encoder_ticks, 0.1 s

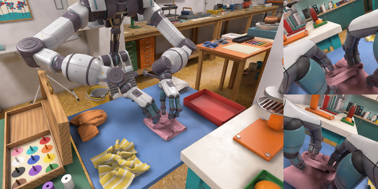R joints 78 60 -78 106 28 -36 70, 761 -232 58, 21 26 -94, 97 6 23, 42, tips 21 27 153, 30 89 154, 6 89 155. L joints 73 18 -70 93 12 -64 72, 783 -150 55, 20 -25 -95, -97 8 -22, 42, tips 21 -27 153, 30 -89 155, 6 -89 154. Torso joints 484. Base. Camera 1302 -621 585, -73 46 -51, 55 83 -5
2935,2726,1164,3254,2372,1634,2846,42,21,27,153,30,89,154,6,89,155,2878,2251,1255,3111,2189,1323,2869,42,21,-27,153,30,-89,155,6,-89,154,484,0,0,2048

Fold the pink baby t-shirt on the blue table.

2948,2721,1151,3245,2376,1639,2847,42,21,28,153,30,89,154,6,89,155,2879,2250,1258,3103,2192,1333,2868,42,21,-27,153,30,-88,155,6,-89,154,484,0,0,2048
